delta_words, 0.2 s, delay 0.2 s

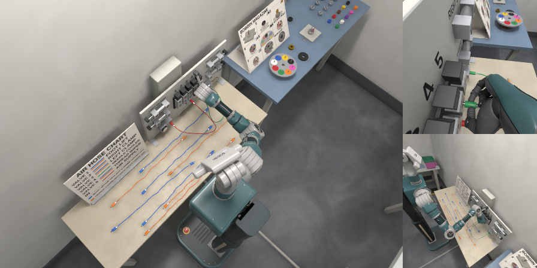R 41 1507 885, -52 83 21, 77 34 54, 0, tips 13 36 105, 19 56 108, 7 45 63, -10 43 56, -22 42 51. Base. Camera 1702, 4 92 39, 100 -4 0

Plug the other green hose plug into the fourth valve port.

R left 6 up 2 away 5 tipaway 0 open 1t507518489i503482488m500500500r500500500l500500500 B500500500
